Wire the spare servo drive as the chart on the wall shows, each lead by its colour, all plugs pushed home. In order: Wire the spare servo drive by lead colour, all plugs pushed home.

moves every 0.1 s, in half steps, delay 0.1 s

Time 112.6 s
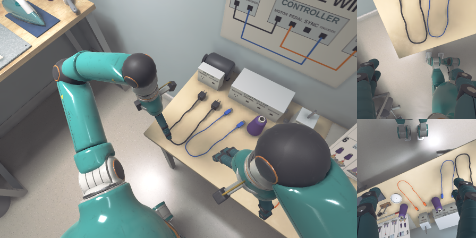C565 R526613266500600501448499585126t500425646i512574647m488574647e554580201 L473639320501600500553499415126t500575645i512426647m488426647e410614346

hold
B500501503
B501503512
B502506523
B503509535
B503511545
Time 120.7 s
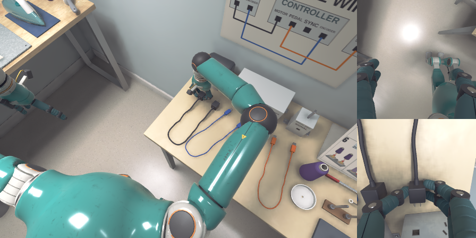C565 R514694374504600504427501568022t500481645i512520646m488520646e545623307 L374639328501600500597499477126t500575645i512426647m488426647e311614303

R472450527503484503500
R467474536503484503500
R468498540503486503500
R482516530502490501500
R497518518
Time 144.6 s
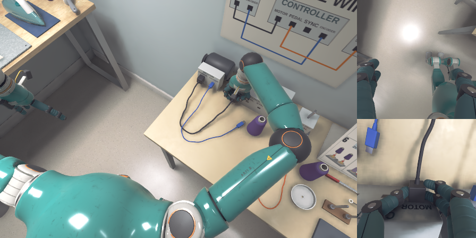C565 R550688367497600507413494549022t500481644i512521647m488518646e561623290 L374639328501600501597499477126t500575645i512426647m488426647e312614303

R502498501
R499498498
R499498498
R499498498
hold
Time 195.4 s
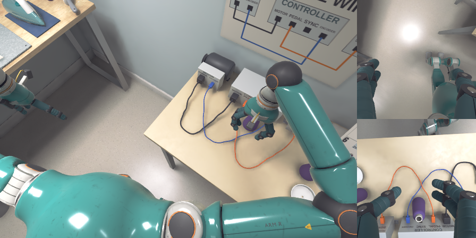C565 R546649311490598486420500560054t500464645i512535646m488535646e573613251 L374639328501600500597499477126t500575645i512426647m488426647e311614303

done
